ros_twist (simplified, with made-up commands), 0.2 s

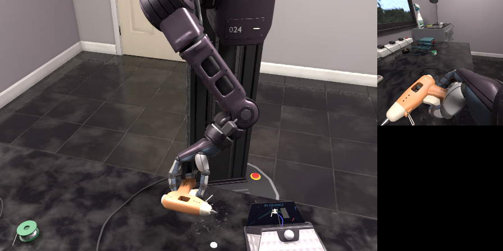R 546 -227 77, 63 -18 -76, -42 -90 -13, 39, tips 12 13 105, 20 65 106, 6 65 106, -8 34 53, -18 33 48. Camera 1052 -302 596, -81 12 -57, 14 99 0

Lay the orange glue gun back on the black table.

twist: {linear: {x: 0.002, y: -0.001, z: -0.098}, angular: {x: -0.04, y: 0.53, z: 0.03}}
gripper: {position: 0.025}
thumb: {thumb_x: 0.000, thumb_y: 0.000, thumb_z: 0.000}
index: {index_x: 0.000, index_y: 0.000, index_z: 0.000}
middle: {middle_x: 0.000, middle_y: 0.000, middle_z: 0.000}
ring: {ring_x: 0.000, ring_y: 0.000, ring_z: 0.000}
little: {little_x: 0.000, little_y: 0.000, little_z: 0.000}
